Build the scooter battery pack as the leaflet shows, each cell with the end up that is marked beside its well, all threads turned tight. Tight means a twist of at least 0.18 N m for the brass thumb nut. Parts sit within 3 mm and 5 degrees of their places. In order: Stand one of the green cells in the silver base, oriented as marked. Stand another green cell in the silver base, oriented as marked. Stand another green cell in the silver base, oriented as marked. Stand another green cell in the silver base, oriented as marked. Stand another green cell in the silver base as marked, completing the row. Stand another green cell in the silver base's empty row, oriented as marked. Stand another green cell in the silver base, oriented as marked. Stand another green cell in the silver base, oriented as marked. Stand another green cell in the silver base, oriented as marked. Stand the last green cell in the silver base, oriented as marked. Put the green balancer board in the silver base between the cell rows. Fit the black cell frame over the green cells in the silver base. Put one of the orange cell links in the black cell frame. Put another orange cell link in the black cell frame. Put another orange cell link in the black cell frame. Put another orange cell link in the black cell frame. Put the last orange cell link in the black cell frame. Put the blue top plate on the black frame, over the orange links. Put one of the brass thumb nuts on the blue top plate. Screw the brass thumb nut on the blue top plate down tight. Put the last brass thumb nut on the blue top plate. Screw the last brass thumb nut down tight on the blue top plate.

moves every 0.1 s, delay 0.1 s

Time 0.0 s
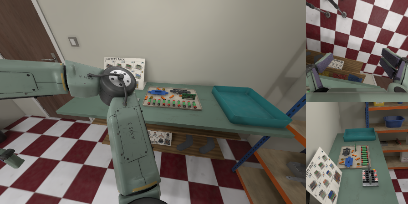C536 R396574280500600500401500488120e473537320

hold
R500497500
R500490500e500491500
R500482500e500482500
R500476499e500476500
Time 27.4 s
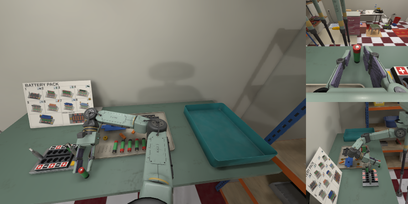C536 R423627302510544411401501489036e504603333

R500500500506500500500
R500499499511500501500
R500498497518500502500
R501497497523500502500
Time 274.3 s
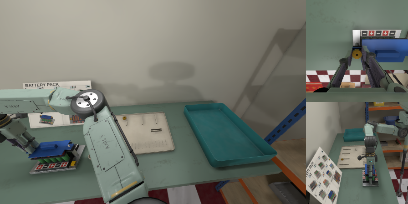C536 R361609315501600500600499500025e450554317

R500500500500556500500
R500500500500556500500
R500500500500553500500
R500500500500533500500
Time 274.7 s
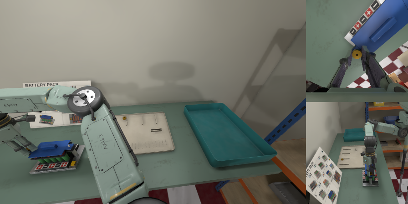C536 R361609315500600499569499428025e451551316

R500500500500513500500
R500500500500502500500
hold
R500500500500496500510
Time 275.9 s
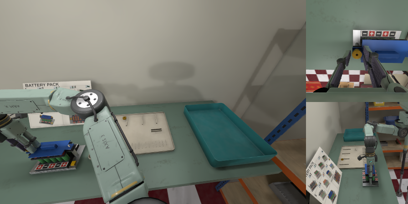C536 R361609315500600500598500522035e450554317

R500501500500443500500
R500500500500443500500
R500500500500444500500
R500500500500444500500
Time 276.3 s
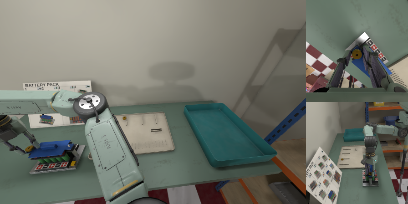C536 R361609315501600500551500586035e450557318

R500500500500443500500
R500500500500443500500
R500499500500445500500
R500500500500444500500
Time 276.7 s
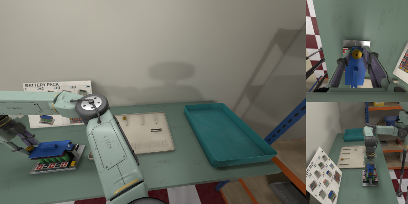C536 R361609315500600501472499596035e450559319

R500500500500444500500
R500500500500444500500
R500500500500444500500
R500500500500444500500
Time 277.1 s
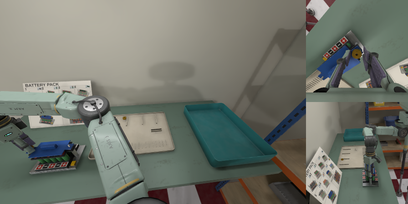C536 R361609315500600500411500546035e450561319

R500500500500443500500
R500500500500443500500
R500500500500444500500
R500500500500443500500
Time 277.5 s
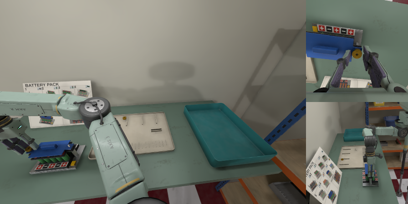C536 R361609315499600500406499466035e450563320

R500500500500444500500
R500500500500447500500
R500500500500466500500
hold
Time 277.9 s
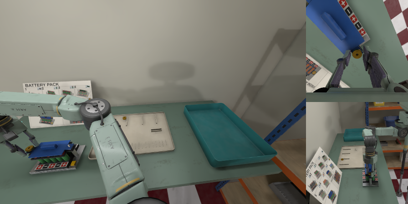C536 R361609315500600499455499411035e450565320

hold
hold
R500500500501523500465
R500500500500545500500
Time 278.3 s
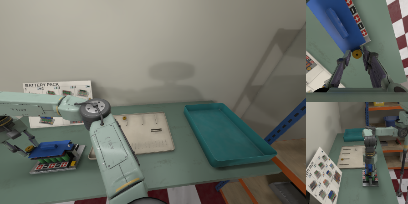C536 R361609315500600499457499410035e450565320

R500500500500556500500
R500501500500556500500
R500500500500557500500e499500500
R500499500500555500500
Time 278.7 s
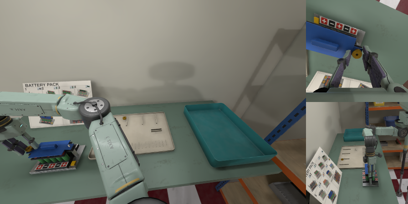C536 R361609315500600500405500467030e450563319

R500500500500556500500
R499500499500557500500
R499500500500556500500
R499500500500556500500
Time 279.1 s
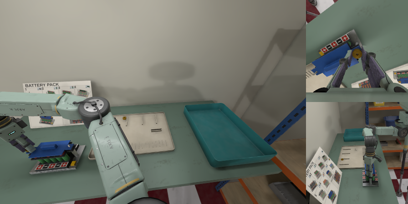C536 R361609315500600500411500547025e450563319

R499500500500557501500
R499500500500556501500
R499500500500557500500
R499500501501557500500
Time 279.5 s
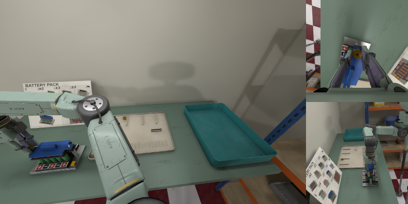C536 R361609315500600500472500596025e450561319

R499500501501557500500
R499500501500556500500
R499500501500558500500
R500500501501557500500
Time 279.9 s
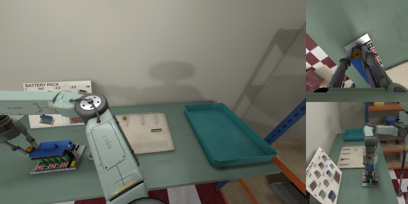C536 R361609315501600500552500585025e450558318

R500500501501556500500
R500500501501557500500
R500500501500556500500
R500500501500556500500
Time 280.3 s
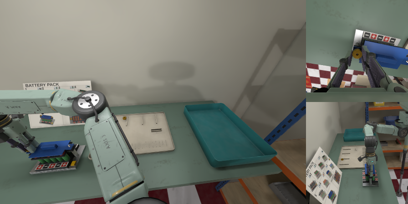C536 R361609315500600500598500521025e450556318

R501500501500556500500
R501500501500556500500
R501500500500556499500
R501500500500553499500
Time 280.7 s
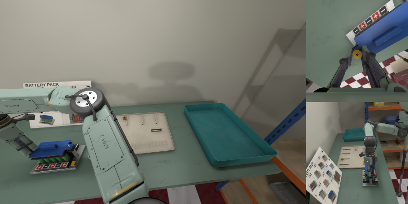C536 R361609315500600499582500443025e451553317

R501500500500534499500
hold
R501500500500502500500
hold
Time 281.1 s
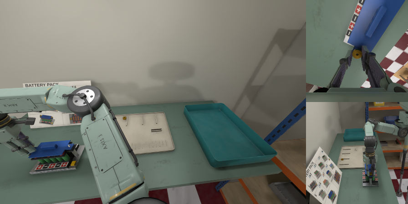C536 R361609315500600500553500415025e451550316

hold
R501500500500478499510
R501500500500456499509
R501500500500446500500
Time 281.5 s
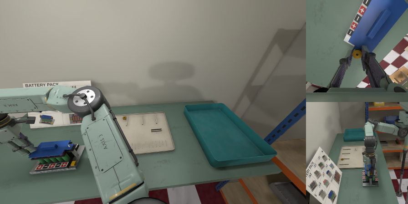C536 R361609315500600500569499427026e451551316

R500500500500447500500
R500500499500446500500
R499500500500446500500
R500500500500447500500
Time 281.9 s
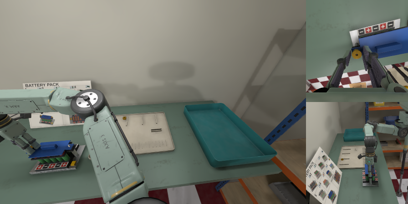C536 R361609315501600500600499497034e451554317

R500500500500446500500
R500501500500446500500
R500500500500447500500
R500500500500446500500
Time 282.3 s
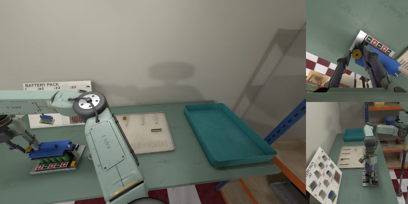C536 R361609315501600500573499568034e450557318

R500500500500448500500
R500501500500448500500
R500500500500446500500
R500500500500447500500
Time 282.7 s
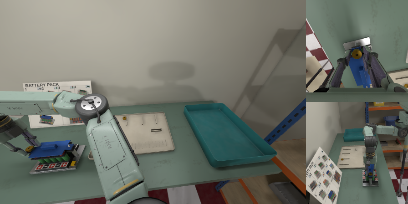C536 R361609315500600500505500600034e450559318

R500500500500447500500
R500500500500447500500
R500500500500450500500
R500500500500469500500
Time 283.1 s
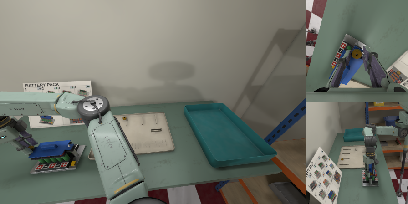C536 R361609315500600501434499575034e450561319

R500500500500487500500
hold
hold
R500500499500522500466
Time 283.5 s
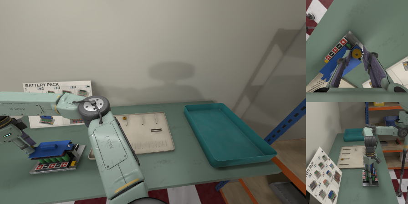C536 R361609315500600500421499561034e450562319

R500500499500544500500
R500500500500552500500
R500500501500553500500
R500500501500553500500
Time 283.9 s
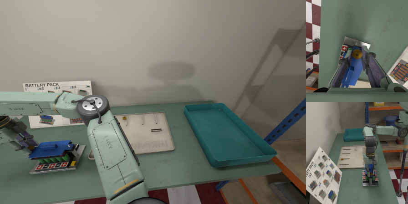C536 R361609315500600500468500595025e450560319

R500500501500553500500
R500500501500553500500
R500500501500554500500
R500500501500554500500e500498499
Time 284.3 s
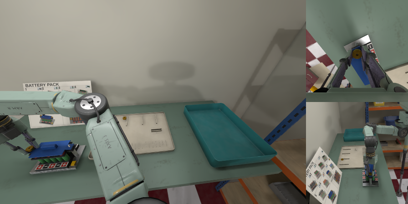C536 R361609315500600500544500590025e450558318

R500500501500553500500
R500500501500554500500
R500500501500554500500
R501500500500553500500
